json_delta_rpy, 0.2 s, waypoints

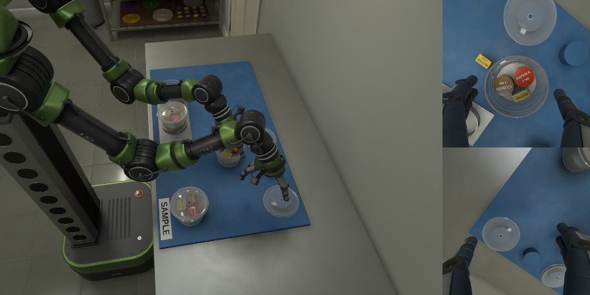R 663 -360 147, 0 0 -100, -73 69 0, 126, tips 0 -75 145, 12 74 147, -12 74 146. L 594 -141 108, 15 9 -98, 50 -87 0, 126, tips 0 72 146, 12 -71 147, -12 -72 147. Base. Camera 425 -849 985, 12 61 -78, 99 -17 2

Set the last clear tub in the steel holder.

{"right": {"position": {"x": 0.0, "y": 0.2, "z": 0.1}, "thumb": {"thumb_x": 0.0, "thumb_y": 0.1, "thumb_z": 0.1}, "index": {"index_x": 0.0, "index_y": -0.1, "index_z": 0.1}, "middle": {"middle_x": 0.0, "middle_y": -0.1, "middle_z": 0.1}}, "left": {"position": {"x": 0.8, "y": 0.0, "z": -16.9}, "thumb": {"thumb_x": 0.0, "thumb_y": 0.7, "thumb_z": 0.1}, "index": {"index_x": 0.0, "index_y": -0.5, "index_z": 0.1}, "middle": {"middle_x": 0.0, "middle_y": -0.5, "middle_z": 0.1}}, "base": {"forward": 0.0, "left": 0.1, "turn_left": 0.0}}
